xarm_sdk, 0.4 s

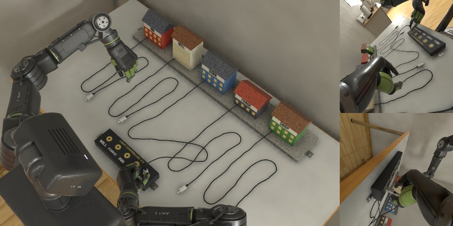R 308 65 65, 89 5 -45, -6 100 -1, 12, tips 14 28 124, 15 67 126, 7 44 69, -10 41 61, -22 40 56. L 503 357 142, 3 0 -100, 0 100 0, 10, tips 15 -29 124, 15 -65 126, 6 -43 74, -10 -40 66, -22 -39 60. Base. Camera -65 -450 1337, 39 40 -83, 70 -71 -1
right.set_servo_cartesian([308.4, 64.8, 65.1, -178.6, 63.5, -175.5])
right.set_gripper_position(105)
right.move_thumb(13.9, 28.4, 124.2)
right.move_index(14.7, 66.7, 125.6)
right.move_middle(6.8, 43.9, 68.9)
right.move_ring(-9.8, 40.5, 61.3)
right.move_little(-21.8, 39.7, 56.2)
left.set_servo_cartesian([502.6, 357.5, 142.2, -179.9, 1.8, -179.9])
left.set_gripper_position(92)
left.move_thumb(14.9, -28.6, 124.2)
left.move_index(15.1, -64.7, 125.6)
left.move_middle(6.0, -43.4, 74.2)
left.move_ring(-9.8, -39.9, 66.3)
left.move_little(-21.6, -39.1, 59.6)
base.move(0.0, 0.0, 0.0)

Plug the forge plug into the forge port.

right.set_servo_cartesian([320.7, 57.9, 101.7, -181.0, 47.8, -179.2])
right.set_gripper_position(101)
right.move_thumb(14.1, 28.4, 124.2)
right.move_index(14.8, 65.8, 125.5)
right.move_middle(5.9, 43.5, 73.8)
right.move_ring(-10.1, 40.4, 65.6)
right.move_little(-21.3, 39.3, 59.1)
left.set_servo_cartesian([502.7, 357.4, 141.6, -180.0, 1.8, -180.0])
left.set_gripper_position(93)
left.move_thumb(14.8, -28.5, 124.2)
left.move_index(14.8, -65.4, 125.7)
left.move_middle(5.9, -43.3, 74.2)
left.move_ring(-9.8, -39.9, 66.4)
left.move_little(-21.4, -39.1, 59.7)
base.move(0.0, -0.1, 0.0)
